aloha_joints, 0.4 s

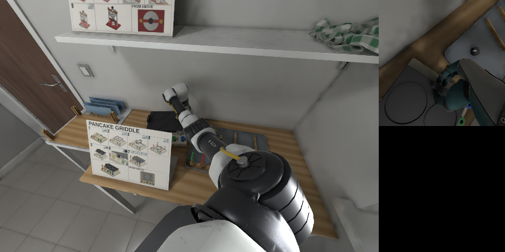R joints 46 29 44 11 -97 117, 514 -529 942, 36 31 -88, -66 -59 -47, 25, tips 14 27 124, 23 67 126, 6 67 125, -10 41 61, -22 39 56. Torso joints 452. Base. Head -49 46. Camera 46 -66 1556, 46 -52 -72, -75 -66 0
[0.808, 0.500, 0.769, 0.192, -1.699, 2.048, 0.26, 0.014, 0.027, 0.124, 0.023, 0.067, 0.126, 0.006, 0.067, 0.125, -0.010, 0.041, 0.061, -0.022, 0.039, 0.056, 0.452, 0.000, 0.000, 0.000, -0.850, 0.800]

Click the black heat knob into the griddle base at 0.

[0.758, 0.557, 0.980, 0.229, -1.858, 2.056, 0.24, 0.014, 0.027, 0.124, 0.023, 0.066, 0.125, 0.006, 0.066, 0.125, -0.010, 0.040, 0.066, -0.021, 0.039, 0.058, 0.452, 0.000, 0.000, 0.000, -0.849, 0.800]
